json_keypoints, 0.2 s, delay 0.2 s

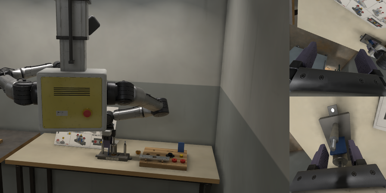R 367 -157 90, 0 0 -100, 97 -26 0, 50. L 489 150 384, 0 0 -100, 0 -100 0, 94. Base. Camera -1367 -161 760, 97 -12 -20, -12 -99 3
{"right": {"points": [367.7, -157.5, 209.6, 333.3, -148.4, 89.8, 401.0, -166.5, 89.5]}, "left": {"points": [489.2, 149.6, 503.9, 489.3, 92.6, 383.9, 489.2, 206.6, 383.9]}, "base": [0.0, 0.0, 0.000]}

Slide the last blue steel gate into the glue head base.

{"right": {"points": [367.6, -162.3, 250.7, 333.2, -152.6, 130.9, 400.6, -171.9, 130.5]}, "base": [0.1, 0.2, 0.000]}
